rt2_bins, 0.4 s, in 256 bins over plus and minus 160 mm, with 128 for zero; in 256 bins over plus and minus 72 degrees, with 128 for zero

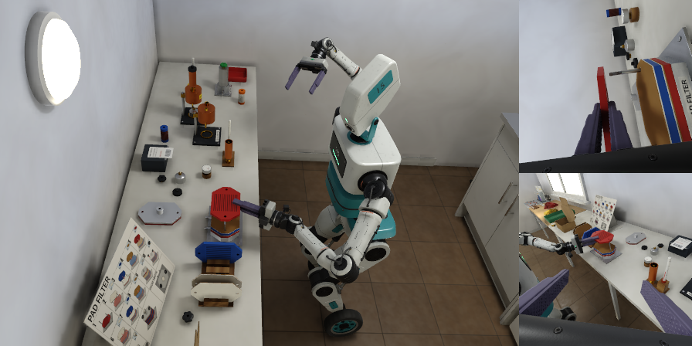R 228 -407 390, 55 67 -50, 62 -73 -28, 128. L 564 65 143, 85 -52 0, 0 0 -100, 12. Base. Camera 755 1380 1553, -15 -72 -68, -99 14 7

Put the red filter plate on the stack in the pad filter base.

0 128 128 128 128 128 128 0 128 127 125 128 127 128 255 128 128 128
